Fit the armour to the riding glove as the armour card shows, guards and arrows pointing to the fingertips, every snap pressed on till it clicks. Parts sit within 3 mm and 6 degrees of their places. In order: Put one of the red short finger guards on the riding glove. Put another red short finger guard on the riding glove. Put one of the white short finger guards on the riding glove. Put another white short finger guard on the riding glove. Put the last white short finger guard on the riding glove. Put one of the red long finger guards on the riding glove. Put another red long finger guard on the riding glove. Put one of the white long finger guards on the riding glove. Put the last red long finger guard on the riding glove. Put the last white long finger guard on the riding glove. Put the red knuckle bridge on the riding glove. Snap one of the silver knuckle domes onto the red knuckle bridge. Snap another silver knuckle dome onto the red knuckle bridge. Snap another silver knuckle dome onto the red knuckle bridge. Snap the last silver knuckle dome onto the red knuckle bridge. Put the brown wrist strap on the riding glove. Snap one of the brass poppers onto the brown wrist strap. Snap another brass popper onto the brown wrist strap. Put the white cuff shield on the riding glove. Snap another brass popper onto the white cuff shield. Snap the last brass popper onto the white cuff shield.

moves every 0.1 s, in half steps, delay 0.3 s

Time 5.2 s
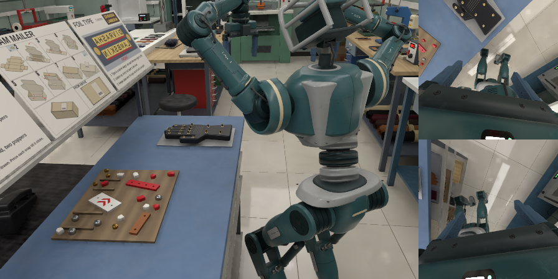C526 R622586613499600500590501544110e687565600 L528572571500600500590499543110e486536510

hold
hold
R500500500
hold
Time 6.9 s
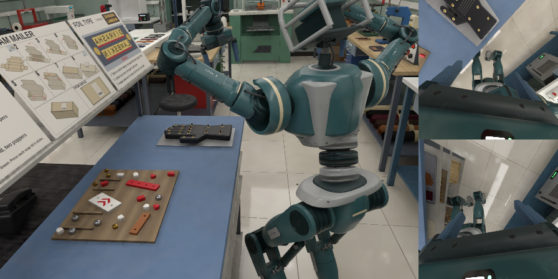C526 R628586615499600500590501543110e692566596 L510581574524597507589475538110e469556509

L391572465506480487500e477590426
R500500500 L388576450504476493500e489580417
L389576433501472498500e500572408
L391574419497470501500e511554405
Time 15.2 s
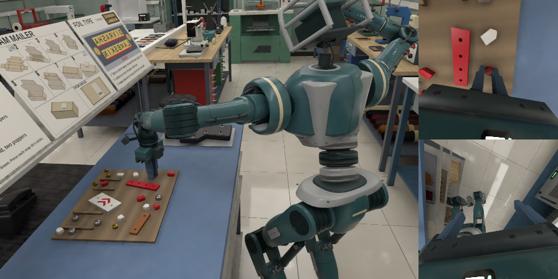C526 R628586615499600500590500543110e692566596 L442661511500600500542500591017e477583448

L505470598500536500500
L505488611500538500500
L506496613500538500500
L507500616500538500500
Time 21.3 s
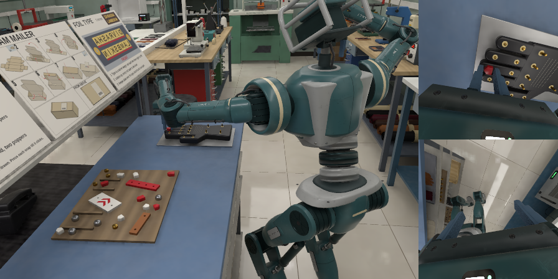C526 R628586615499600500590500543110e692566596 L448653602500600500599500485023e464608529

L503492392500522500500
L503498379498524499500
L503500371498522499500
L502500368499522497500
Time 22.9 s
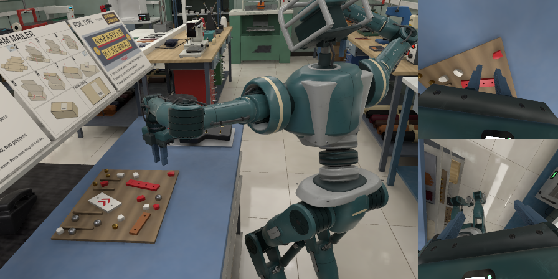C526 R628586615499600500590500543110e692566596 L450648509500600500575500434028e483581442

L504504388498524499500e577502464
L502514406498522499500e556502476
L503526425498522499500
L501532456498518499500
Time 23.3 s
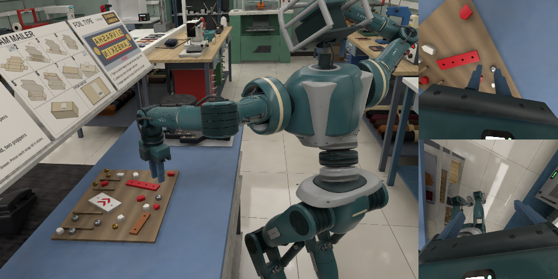C526 R628586615499600500590501543110e692566596 L451648482500600501563501423028e503577430

L500530481500514500500
L499522496500508500500
L499512497
L500504500
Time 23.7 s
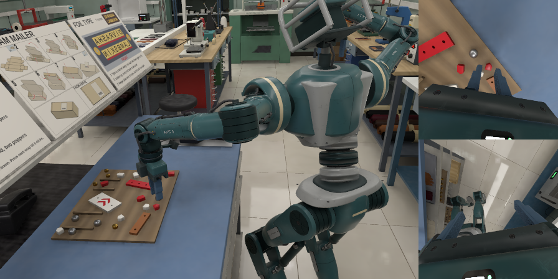C526 R628586615499600501590500543110e692566596 L451653466500600500551500414028e512578426

L500502500
hold
hold
hold
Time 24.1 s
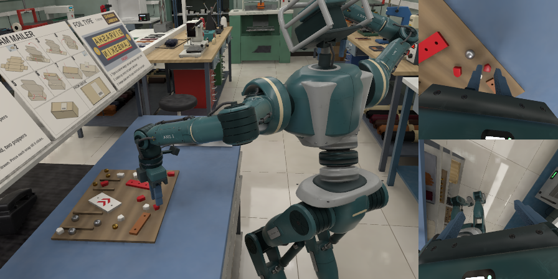C526 R628586615499600500590500543110e692566596 L451656466500600500548500412028e512578426

L498502499
L496506499
L494508498
L494510498
L496512499
L500512500
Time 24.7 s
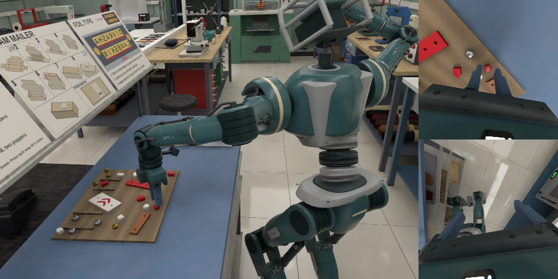C526 R628586615499600500590500543110e692566596 L451657466500600500548500412028e511579426

L500512500
L499512502
L499512502
L500512500
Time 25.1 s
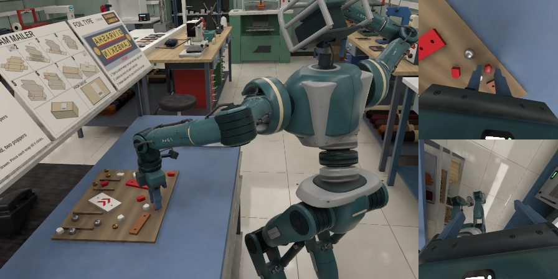C526 R628586615499600500590500543110e692566596 L450659465500600500548500412028e510579427

L501510498
L500510500
L500508500
L500500500
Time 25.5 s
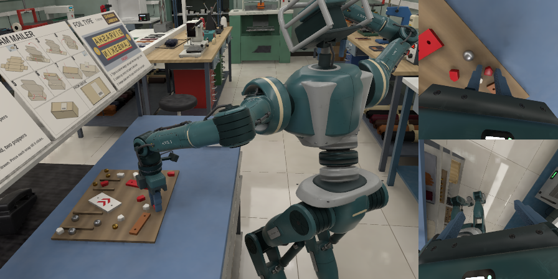C526 R628586615499600500590500543110e692566596 L450662465500600500548500412028e509580427

hold
hold
hold
hold
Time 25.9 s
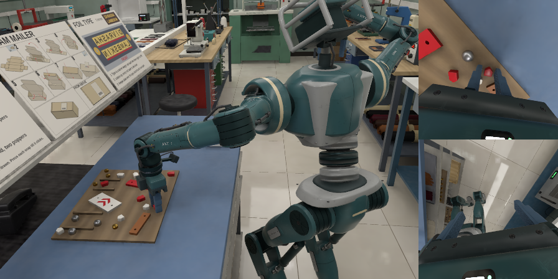C526 R628586615499600500590500543110e692566596 L450662465500600500548500412028e509580427

hold
L500498500
L500496500500500500480
hold
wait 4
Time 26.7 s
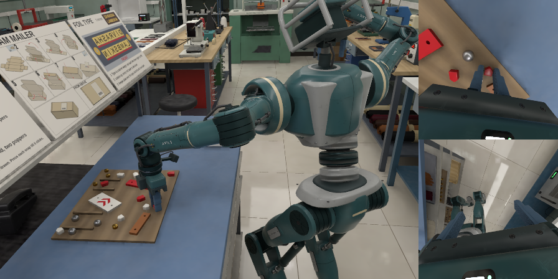C526 R628586615499600500590500543110e692566596 L450662465500600500548500412017e509580427

L500486500
L501470503500498500500
L503448518500484500500
L505438537500468500500
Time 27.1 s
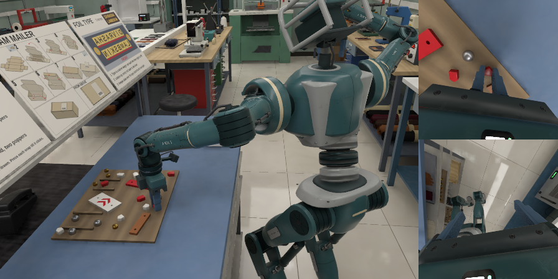C526 R628586615499600500590500543110e692566596 L450661465500600500548500412016e509580427

L509448572499450502500
L513468603500440500500
L518486623500434500500e431496533
L516496633500432500500e416508540
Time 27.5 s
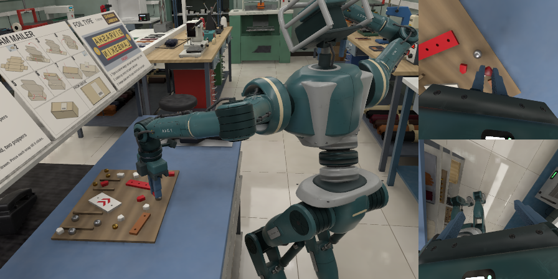C526 R628586615499600501590500543110e692566596 L451650471500600500561500421016e510576427

L518500636500432500500e405516554
L519500638500432500500e400524565
L517502638501430503500e400536575
L517502638501430503500e403548589
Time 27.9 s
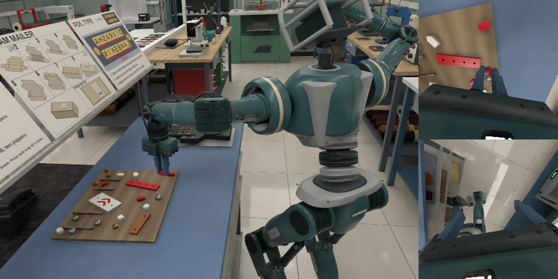C526 R628586615499600501590500543110e692566596 L454648497500600500590500457016e497575434

L519502638502430501500e407566601
L520500636502432501500
L517498638501432503500
L518502636499432502500
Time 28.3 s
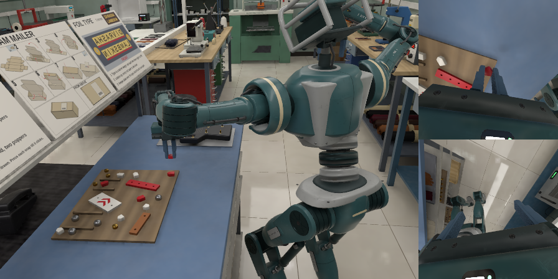C526 R628586615499600501590500543110e692566596 L459648525500600499600500505016e476582450

L518502629502432501500
L518502621502432501500
L517500606501432503500
L513500590501432503500e499524594
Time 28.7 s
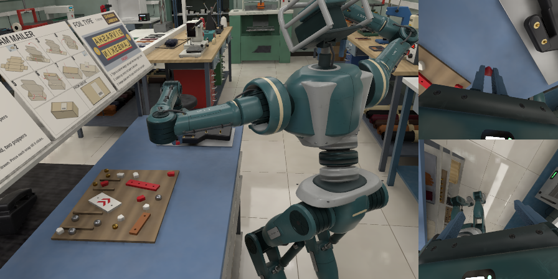C526 R628586615499600501590500543110e692566596 L462648554500600499586500551016e461599475

L509502572501432503500e503512570
L508504555502434501500
L506508535502446501500
L502510520502460501500
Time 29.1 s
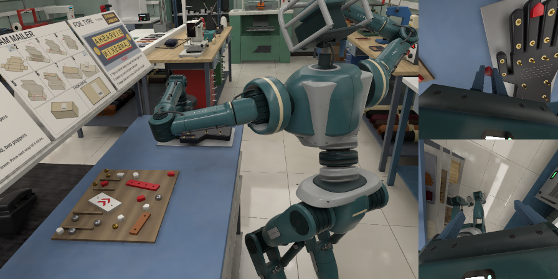C526 R628586615499600501590500543110e692566596 L465648575500600500551500586016e458608500

L499510508502478501500
L499508502500490500500
hold
L501504498
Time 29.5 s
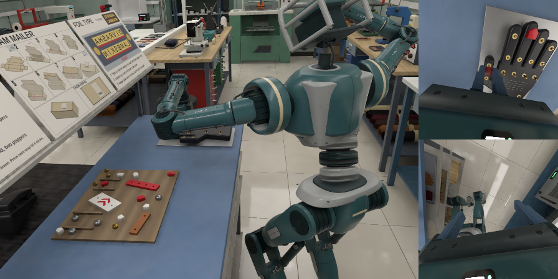C526 R628586615499600501590500543110e692566596 L466649582500600500518500598016e459610508

hold
hold
hold
L502504501
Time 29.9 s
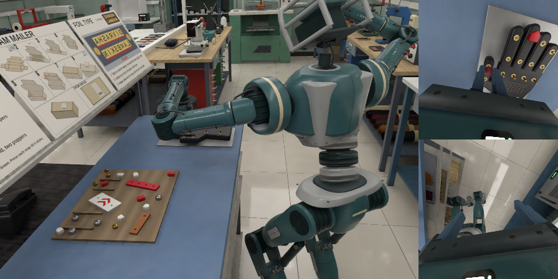C526 R628586615499600500590500543110e692566596 L466650582500600500515500599016e459610508

L502510501
L502512501
L500512500
L500512500
L498512499
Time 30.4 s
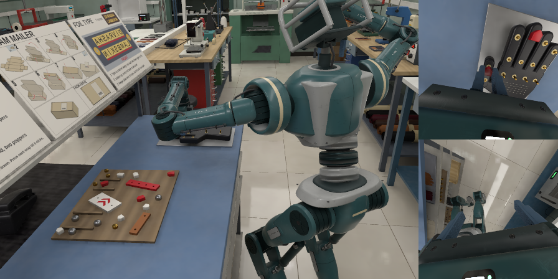C526 R628586615499600500590500543110e692566596 L467652582500600500516500599016e459611508

L498510499
L501508498
hold
hold
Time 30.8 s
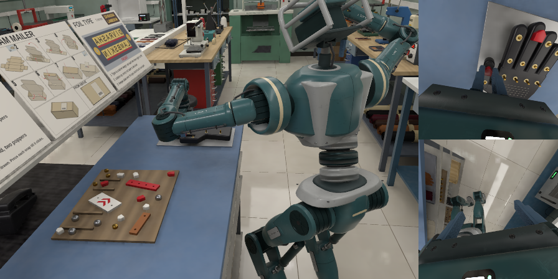C526 R628586615499600500590500543110e692566596 L466654582500600500516500599016e459612508

L501508498
L501516498
L501520498
L501524498
hold
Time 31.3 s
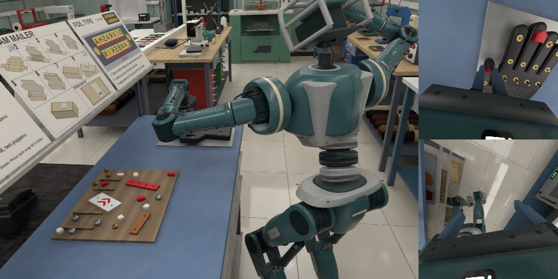C526 R628586615499600500590500543110e692566596 L466655582500600501516499599016e459612507

L501520498
L501508498
L501496498
L501494498
hold
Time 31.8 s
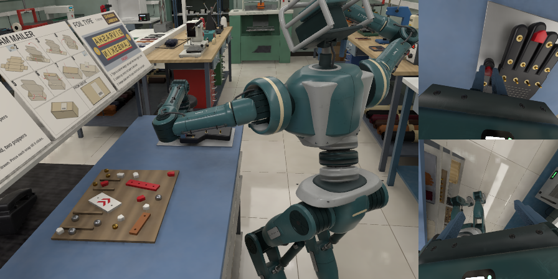C526 R629586615499600501590501543110e692566596 L466655582500600501516499599016e459612507

hold
hold
L500500500500500500500
hold
hold
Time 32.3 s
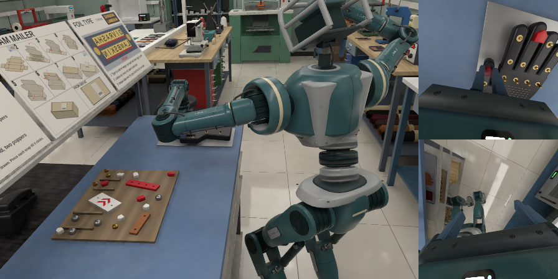C526 R628586615499600500590500543110e692566596 L466655582500600500516500599016e459612507

hold
L500500500500500500510
L500500500500500500504
L500498500
L501486498
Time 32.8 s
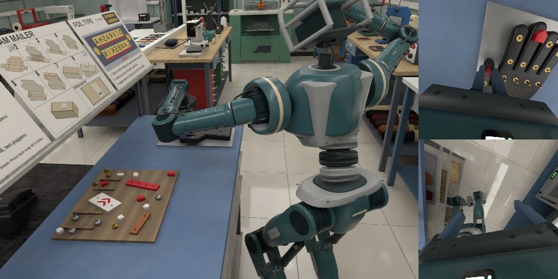C526 R628586615499600501590500543110e692566596 L466655582500600501516499599016e459612507

L501472496
L497466476499492502500
L489470448497484501509
L483480421500476500500
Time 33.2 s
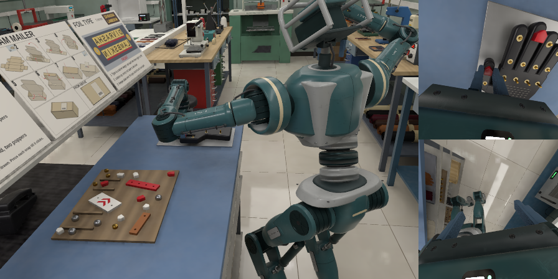C526 R628586615499600500590500543110e692566596 L466654582500600501516499599020e459612507

L479490401500468500500
L478496386500466500500
L476498379500466500500
L474500376501464498500
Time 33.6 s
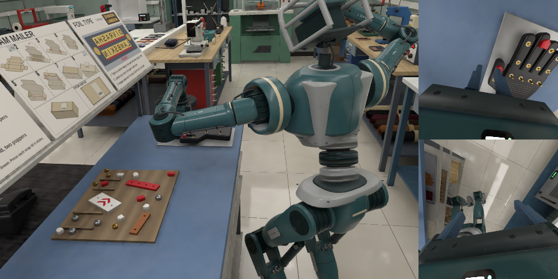C526 R628586615499600500590500543110e692566596 L465648572500600500506500600029e458608498

L474500376499464497500
L475498374498466499500e559420388
L475498374500466500500e570426398
L475500374500464500500
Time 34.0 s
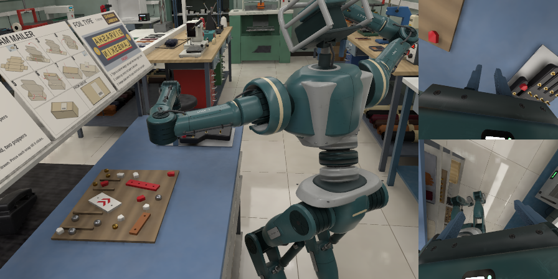C526 R628586615499600500590501543110e692566596 L459647547499600501480499598029e462597472

L474500376500464500500
L475500374498464499500
L475498374498464499500
L475498374500466500500
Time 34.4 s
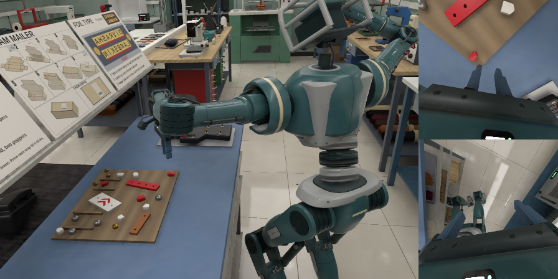C526 R628586615499600500590500544110e692566596 L454647521500600501456499590029e476581450

L474500376500466500500e570482459
L475500381500464500500e558492468
L478502390500464500500
L482512406498466499500
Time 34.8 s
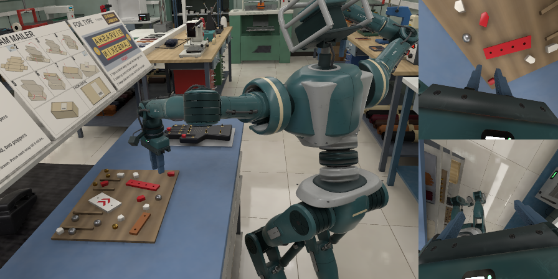C526 R628586615499600500590500543110e692566596 L449647498500600500437500578029e493571438

L486526426498466499500
L489534455498470499500
L494532479499478502500
L498524493499486502500
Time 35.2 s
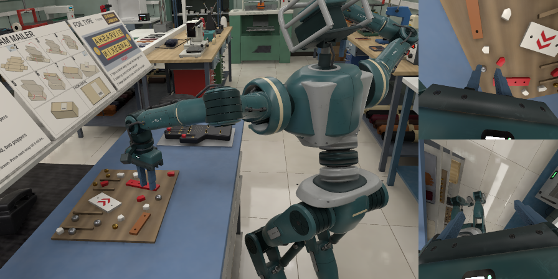C526 R628586615499600500590501543110e692566596 L444648472500600501418499557029e504570432

L501514498
hold
hold
hold
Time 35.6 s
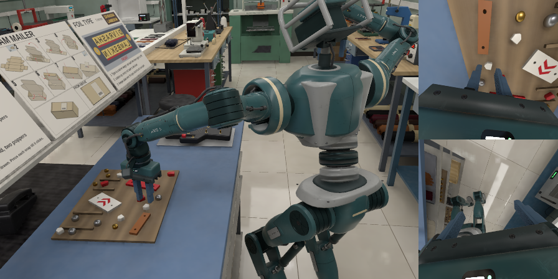C526 R628586615499600500590500543110e692566596 L442655466500600500409500542029e504571432

L501506503500498500500
L501512504
L501520504501498498500
L501524503
L500522500
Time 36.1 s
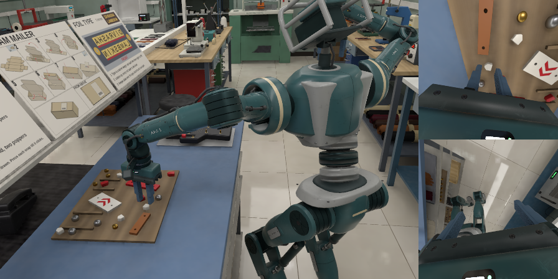C526 R628586615499600500590500543110e692566596 L442656466499600500409499541029e503571432

L500516500
L500508500
L500504500
L500502500
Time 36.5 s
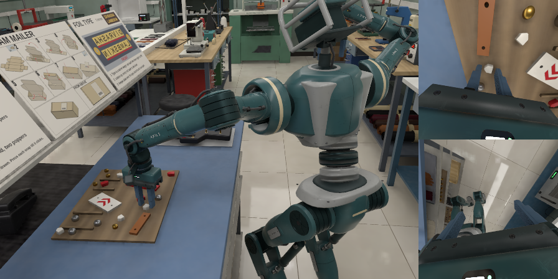C526 R628586615499600500590500543110e692566596 L443660466500600500408500540029e501572433

hold
L500500500500500500479
L500500500
hold
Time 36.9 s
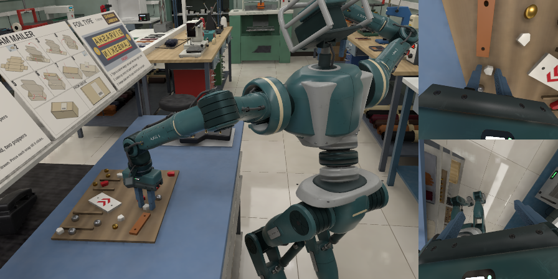C526 R628586615499600500590500543110e692566596 L443661467500600501408500540029e501572433

hold
hold
hold
hold
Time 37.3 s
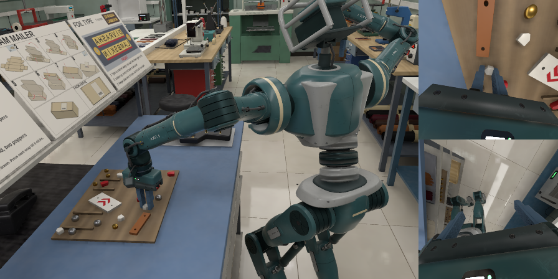C526 R628586615499600500590500543110e692566596 L443661467500600501408500540017e501572433

hold
L500486500
L501468503500502500500
L501448517500516500500e511492497
L502438539498532499500e504492501
L505448575498548499500e485498508
L508466606500560500500
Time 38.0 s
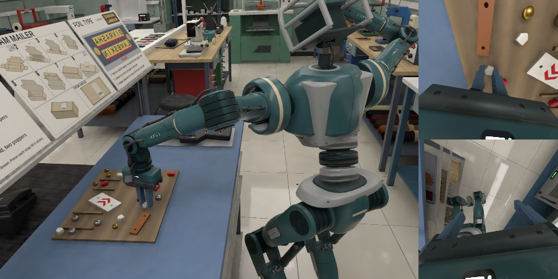C526 R628586615499600500590500543110e692566596 L443658467500600501408500540017e502571432

L508486626500564500500
L509496635501564498500
L511502642501566498500
L510502640502566501500
